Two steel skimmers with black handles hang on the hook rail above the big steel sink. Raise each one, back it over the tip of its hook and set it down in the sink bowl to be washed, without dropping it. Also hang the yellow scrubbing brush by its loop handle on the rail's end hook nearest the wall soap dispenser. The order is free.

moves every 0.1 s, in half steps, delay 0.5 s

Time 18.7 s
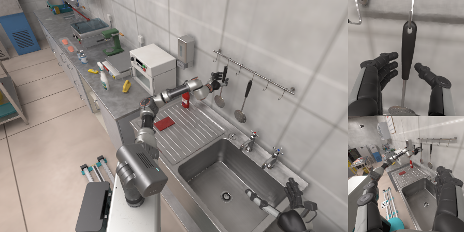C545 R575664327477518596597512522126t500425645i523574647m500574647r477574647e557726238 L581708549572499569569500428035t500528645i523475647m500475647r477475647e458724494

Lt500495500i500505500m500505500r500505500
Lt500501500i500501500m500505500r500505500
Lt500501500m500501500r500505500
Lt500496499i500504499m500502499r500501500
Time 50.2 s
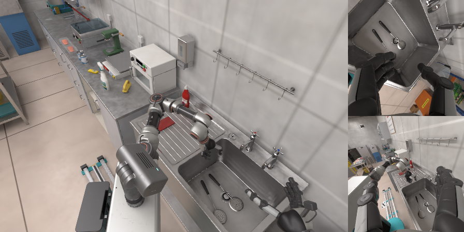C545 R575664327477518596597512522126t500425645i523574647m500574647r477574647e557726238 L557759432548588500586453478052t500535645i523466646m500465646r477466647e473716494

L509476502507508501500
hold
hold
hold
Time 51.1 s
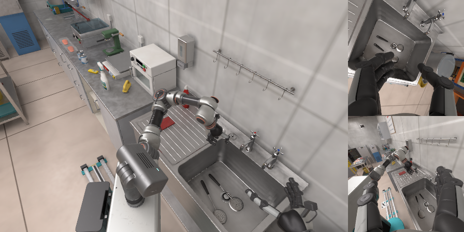C545 R575664327477518596597512522126t500425645i523574647m500574647r477574647e557726238 L562733434548588502577460450052t500535645i523466646m500465646r477466647e481706492

B487520507
B484524508
L500500503 B482528509
B480533511
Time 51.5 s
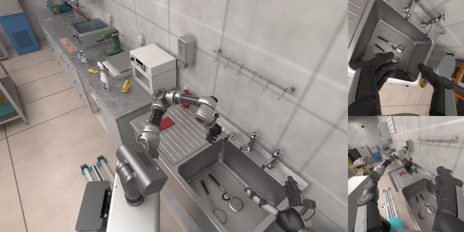C545 R575664330476517595597512522126t500425645i523574647m500574647r477574647e557726240 L561733436547588502577460451052t500535645i523466646m500465646r477466647e479706493

B478536512
B476539513
B475543514
B474547515
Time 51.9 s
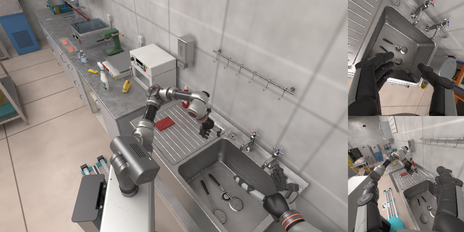C545 R568664342474518595596512524126t500425645i523574647m500574647r477574647e552726250 L551733448547588503578460452052t500535645i523466646m500465646r477466647e470706502

B472549516
B471552516
B470556517
B470559518
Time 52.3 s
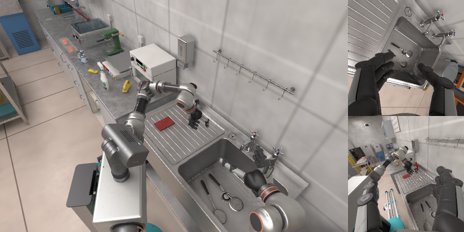C545 R556664362470518594595512528126t500425645i523574647m500574647r477574647e545726269 L536733467547588505580460455052t500535645i523466646m500465646r477466647e454706517

B470561519
B469563520
B470565520
B471567520
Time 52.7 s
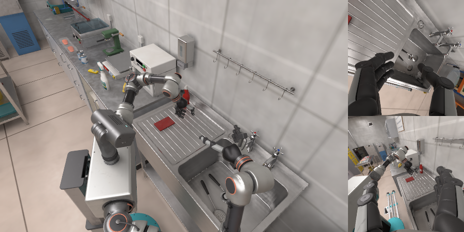C545 R541664388466518592594512533126t500425645i523574647m500574647r477574647e535726294 L516733493547588507582460459052t500535645i523466646m500465646r477466647e431706538

B471568520
B471569520
B473569521
B475570521
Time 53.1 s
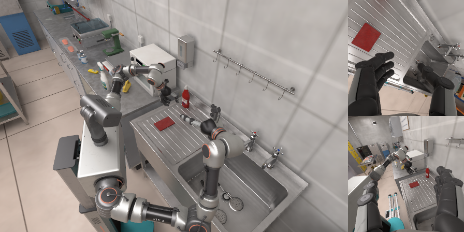C545 R523664420460518590592512538126t500425645i523574647m500574647r477574647e522726325 L491733523547588510584460464052t500535645i523466646m500465646r477466647e405706562

B475570520
B476569520
B478568520
B480567520
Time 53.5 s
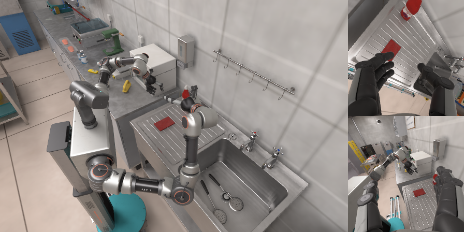C545 R502664454455518588589512544126t500425645i523574647m500574647r477574647e507726359 L465733555546588513586459469052t500535645i523466646m500465646r477466647e376706588

B482566519
B483564518
B484561517
B486559517
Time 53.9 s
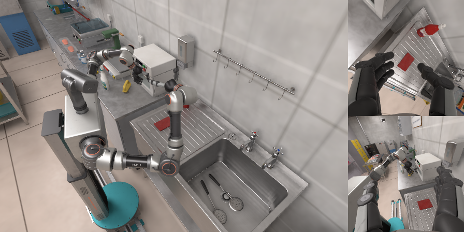C545 R481664488450518585586512549126t500425645i523574647m500574647r477574647e492726393 L437733586545588516588459475052t500535645i523466646m500465646r477466647e346706614

B487556516
B488553515
B490549514
B492545513
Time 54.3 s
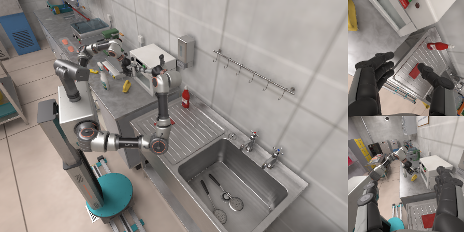C545 R462664519445518582583512554126t500425645i523574647m500574647r477574647e478726425 L413734614544588518589459480052t500535645i523466646m500465646r477466647e319706637

B493542512
B493538511
B494533509
B496529508
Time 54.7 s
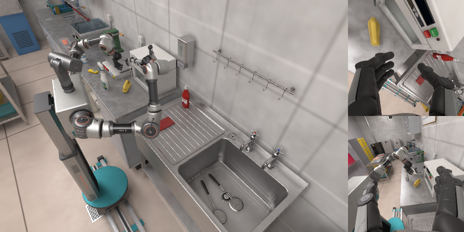C545 R445664544441518579581512558126t500425645i523574647m500574647r477574647e465726452 L391733637543588520590459484052t500535645i523466646m500465646r477466647e296706656

B497524507
B497519506
B498515504
B499510503
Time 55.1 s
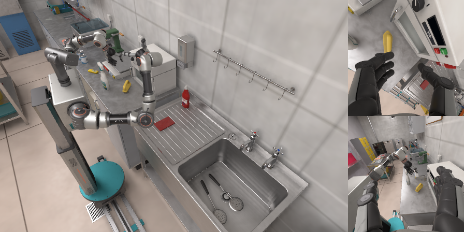C545 R433664563438518577579512561126t500425645i523574647m500574647r477574647e455726472 L376734654542588522591459487052t500535645i523466646m500465646r477466647e279706670

B499505501
hold
hold
hold
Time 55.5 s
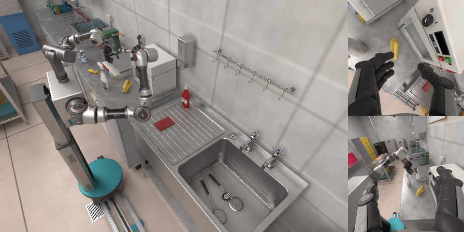C545 R426664573437518575577512562126t500425645i523574647m500574647r477574647e450726484 L367734663542588523591459489052t500535645i523466646m500465646r477466647e270706678

hold
hold
hold
hold
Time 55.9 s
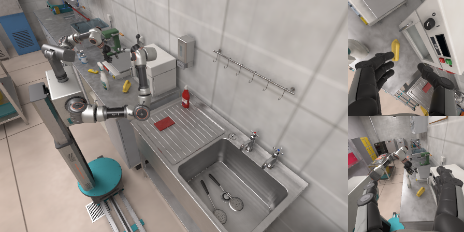C545 R425664575437518575577512562126t500425645i523574647m500574647r477574647e448726487 L366733664542588523591459490052t500535645i523466646m500465646r477466647e267706680

hold
L504526498
L507556498
L508580500
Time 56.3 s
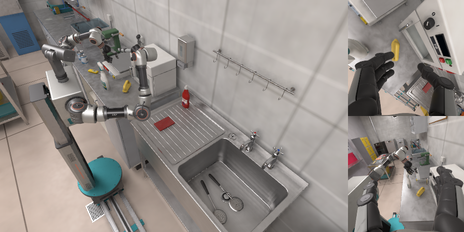C545 R425664575437518575577512562126t500425645i523574647m500574647r477574647e448726487 L366733664542588523591459490052t500535645i523466646m500465646r477466647e267706680

L511594499
L513600498
L514600499
L516600501
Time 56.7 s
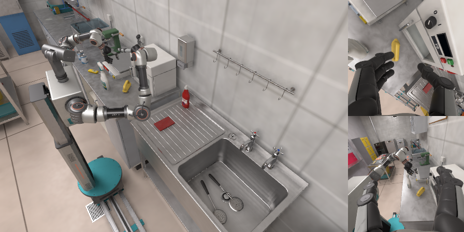C545 R425664574437518575577512562126t500425645i523574647m500574647r477574647e448726487 L366737664542588523591460489052t500535645i523466646m500465646r477466647e267706680

L517600502e523510505
L521600503e529508507
L523596507e537512507
L524584509
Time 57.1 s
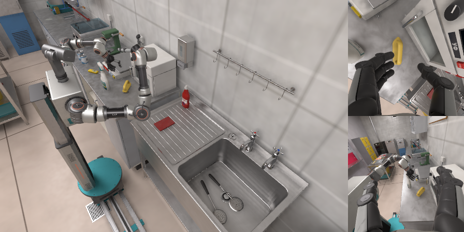C545 R425664575437518575577512562126t500425645i523574647m500574647r477574647e448726487 L369758664542588523591460490052t500535645i523466646m500465646r477466647e267711681

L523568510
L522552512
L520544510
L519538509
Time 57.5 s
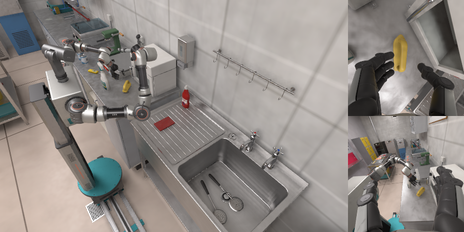C545 R425664575437518575577512562126t500425645i523574647m500574647r477574647e448726487 L373780665542588523591460490052t500535645i523466646m500465646r477466647e272714682

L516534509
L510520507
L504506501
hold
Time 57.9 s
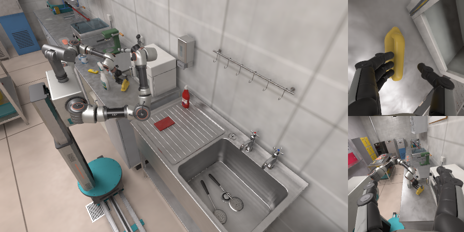C545 R425664575437518575577512562126t500425645i523574647m500574647r477574647e448726487 L378794667542588523591460490052t500535645i523466646m500465646r477465647e279717683

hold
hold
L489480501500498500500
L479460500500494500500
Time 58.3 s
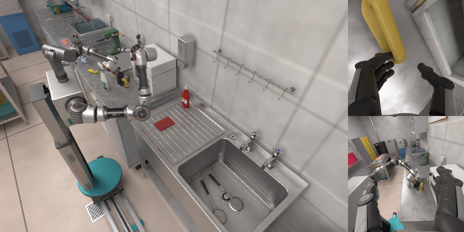C545 R425664575437518575577512562126t500425645i523574647m500574647r477574647e448726487 L381799669542588523591460490052t500535645i523465647m500465646r477466647e284719684

L473454503500488500500
L474460511500482500500
L478468518500480500500
L483478522501478501500e491488498
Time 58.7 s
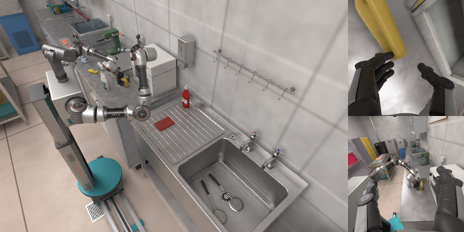C545 R425664575437518575577512562126t500425645i523574647m500574647r477574647e448726487 L381799668542588523591460490052t500535645i523465647m500465646r477466647e284719684

L486486525501478501500
L487490526499480501500
L487494526499480501500
L489496527500478500500
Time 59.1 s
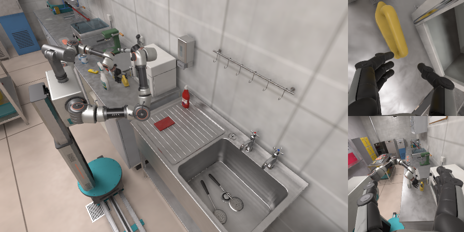C545 R425664574437518575577512562126t500425645i523574647m500574647r477574647e448726487 L375790670540588527591459499052t500535645i523466647m500465646r477466647e278717683

L493500529501478501500
L494506530501478501500
L497518533500480500500
L499526537500482500500
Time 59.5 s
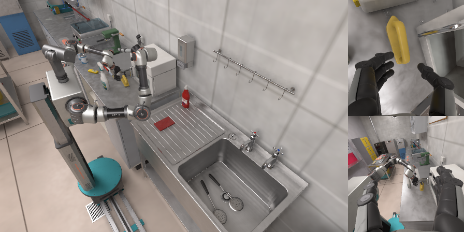C545 R425664575437518575577512562126t500425645i523574647m500574647r477574647e448726487 L372787676534588533591460514052t500535645i523466647m500465646r477466647e275716683

L504534534500488500500
L510540525
L512540519
L511534515
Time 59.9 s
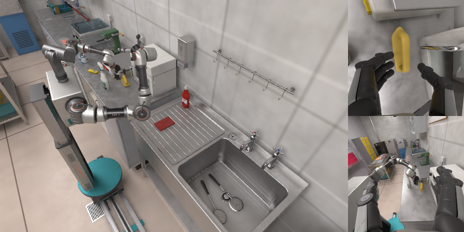C545 R425664575437518575577512562126t500425645i523574647m500574647r477574647e448726487 L370787682528588538587460528052t500535645i523466647m500465646r477466647e276716683

L506518508
hold
L499500499
hold
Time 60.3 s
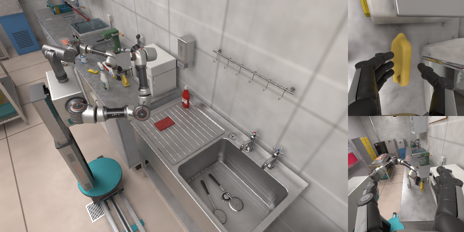C545 R425664575437518575577512562126t500425645i523574647m500574647r477574647e448726487 L371795689525588540585460534052t500535645i523466647m500465646r477466647e279718683

hold
hold
L500500500500498500500t500495500i500505500m500505500r500505500
L499500501501496499500
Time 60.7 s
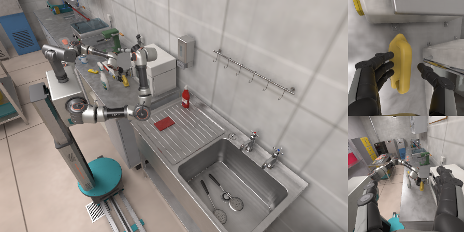C545 R425664575437518575577512562126t500425645i523574647m500574647r477574647e448726487 L372799690525588540585460534052t500535645i523466647m500465646r477466647e281719684

Li500505500r500505500
L499500501501498501500t500495500i500505500m500505500r500505500
Lt500495500i500505500m500505500r500505500
Lt500495500i500505500r500505500
Lt500495500i500505500m500505500r500505500
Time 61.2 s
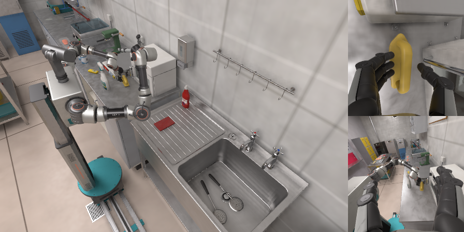C545 R425664575437518575577512562126t500425645i523574647m500574647r477574647e448726487 L372799690525588540585460535049t500534645i523467647m500467646r477467647e281719684

Lt500495500i500505500m500504500r500505500
Lt500495500i500505500m500504500r500505500
Lt500495500i500505500m500504500r500505500
Lt500495500i500505500m500504500r500505500
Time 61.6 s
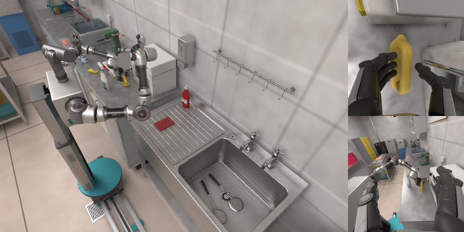C545 R425664575437518575577512562126t500425645i523574647m500574647r477574647e448726487 L372799691524588541584460536038t500529645i523473647m500473646r477473647e281719684

Lt500495500i500505500m500504500r500505500
Lt500501500i500505500m500504500r500505500
Lt500501500i500501500m500504500r500505500
Lt500498500m500499500r500501500
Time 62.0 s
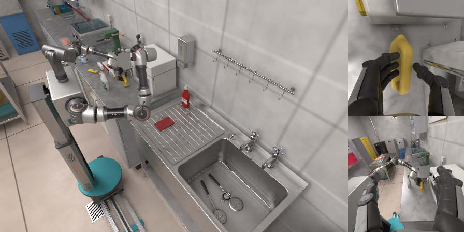C545 R425664575437518575577512562126t500425645i523574647m500574647r477574647e448726487 L372799691524588541584460536029t500523645i523479647m500477646r477479647e281719684

Lt500488496i500504498m500503499r500503498
L501496499t500479492i500509497m500507498r500507497
L504474496t500475489i500513496m500512496r500511496e500490500
L507450493i500513496r500512496e493480499
L508432485498496496500i500513495m500513495r500513495e493480499
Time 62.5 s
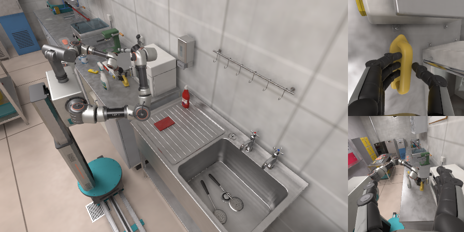C545 R425664575437518575577512562126t500425645i523574647m500574647r477574647e448726487 L372799690524588541584460536024t500523645i523483647m500481647r477484647e281719684

L506422478495492493500i500513495e489482498
L503416473490486488500i500514494r500510496e481482497
L500412470486480482500i500514495r500509497
L497410473483478480500
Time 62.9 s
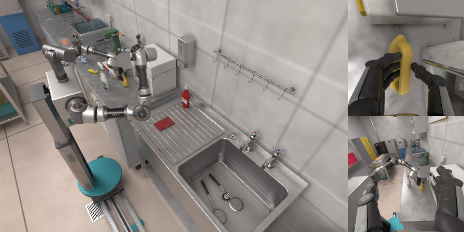C545 R425664575437518575577512562126t500425645i523574647m500574647r477574647e448726487 L372797690524588541584460536020t500519645i523483647m500481647r477484647e281718684

L498410479482476478500
L497412486485476478500
L497414492485476478500
L497416497482476478500
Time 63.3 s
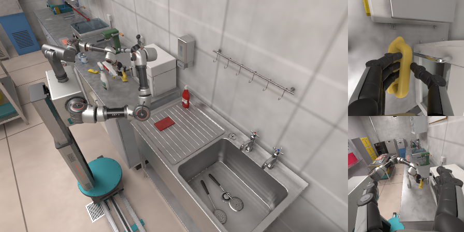C545 R425664575437518575577512562126t500425645i523574647m500574647r477574647e448726487 L373780686527588539580457542018t500518644i523483647m500482646r477487646e278714683

L496416504482476478500
L496418510485478478500
L496418516485476478500
L495418520483476480500
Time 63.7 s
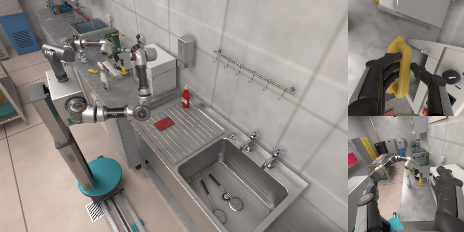C545 R425664575437518575577512562126t500425645i523574647m500574647r477574647e448726487 L373761681535587535563451560018t500518644i523484647m500482646r477487646e272712682

L496418526483476480500e486488495
L496422531485476478500e486488495
L495422536483476477500
L493422540483476477500
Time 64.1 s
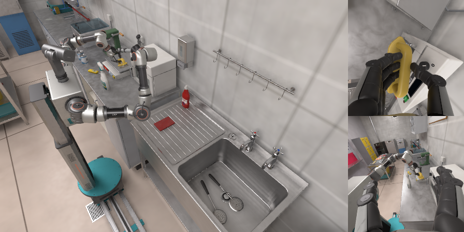C545 R425664575437518575577512562126t500425645i523574647m500574647r477574647e448726487 L372742682544585531542450576018t500518644i523484647m500482646r477487646e267710681

L494422546485476478500
L494422551485476478500
L494422554485478478500
L494424557486478477500
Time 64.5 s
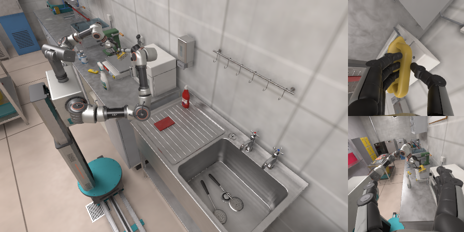C545 R425664575437518575577512562126t500425645i523574647m500574647r477574647e448726487 L371725687551581529520456587018t500518644i523484647m500482646r477487646e265708680

L494430560486478479500
L494442551488480484500
L496460537492486488500
L498478520498492493500
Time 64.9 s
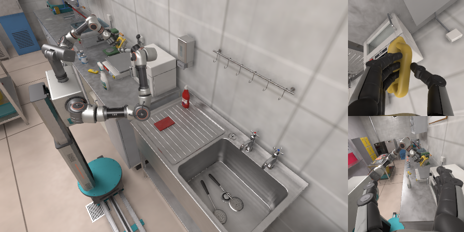C545 R425664575437518575577512562126t500425645i523574647m500574647r477574647e448726487 L370707697559575530497466594018t500518644i523484647m500482646r477487646e265707679

hold
hold
hold
hold
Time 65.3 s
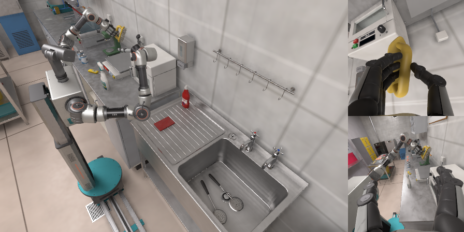C545 R425664575437518575577512562126t500425645i523574647m500574647r477574647e448726487 L369692709565570531478478595018t500518644i523484647m500482646r477487646e267704680

B501497494
B501493485
B501487474
B503481463
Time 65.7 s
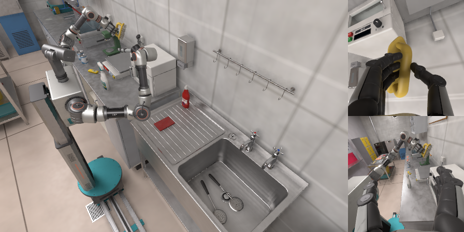C545 R425664575437518575577512562126t500425645i523574647m500574647r477574647e448726487 L368690712566568533474480594018t500518644i523484647m500482646r477487646e268703680

B505476453
B505472445
B507469437
B510466431
